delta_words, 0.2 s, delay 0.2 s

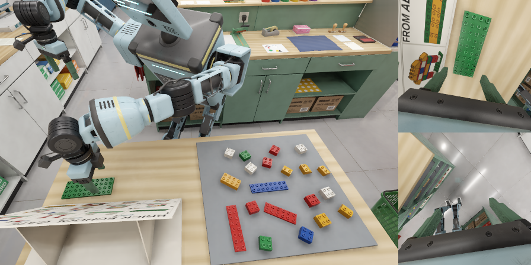R -534 405 702, 0 100 0, -87 0 49, 110. L -327 560 317, -1 100 0, -11 -1 99, 76. Base. Camera 625, 0 73 68, 100 0 0

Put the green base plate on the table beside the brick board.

R right 0 L right 6 down 33 away 1 B500500500
